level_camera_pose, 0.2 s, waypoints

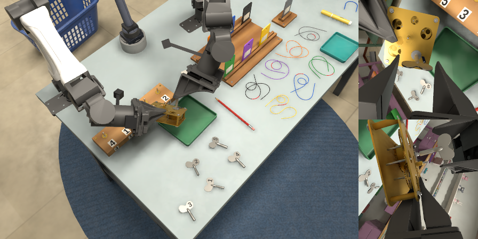R -89 750 496, 94 32 13, 18 -78 60, 5. L -41 745 556, -43 73 -53, 22 66 72, 58. Camera 898, -5 85 53, 100 5 0
R478688374594532513518422560005 L490686389457573447522566572058

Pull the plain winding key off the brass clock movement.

R478688374594532513518422560004 L490686389457572446521566572034
